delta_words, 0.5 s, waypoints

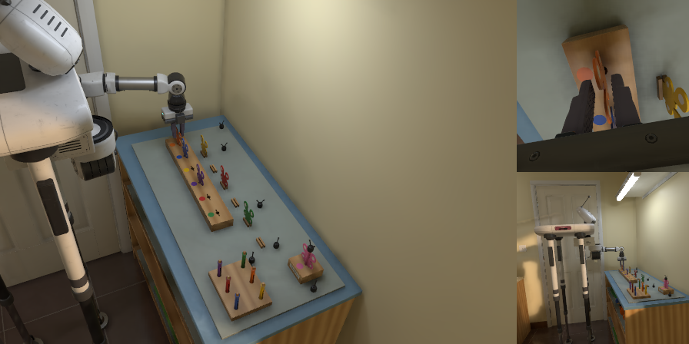R -222 1024 1372, 0 100 0, 89 0 45, 20. Base. Camera 1117, 6 66 75, 100 -9 0

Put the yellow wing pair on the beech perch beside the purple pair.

R right 73 up 44 near 12
